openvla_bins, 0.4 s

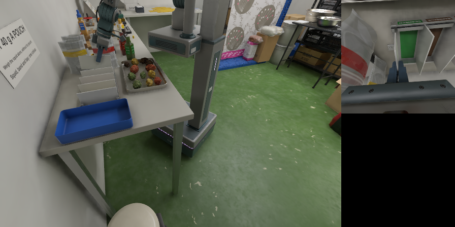R -375 -282 807, -42 77 47, 35 62 -71, 2. Base. Camera 1236, 0 -75 -66

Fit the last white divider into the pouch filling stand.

134 141 140 128 127 129 0 128 128 128
